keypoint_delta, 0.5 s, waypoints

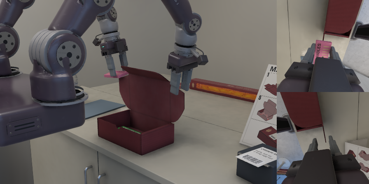R 132 276 1132, -7 97 21, 75 -9 66, 40. L -78 264 1373, 20 98 -10, -76 9 -65, 51. Base. Camera 486, 0 25 97, 100 1 0

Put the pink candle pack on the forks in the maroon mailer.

R500501499 L466491470496499508472508491
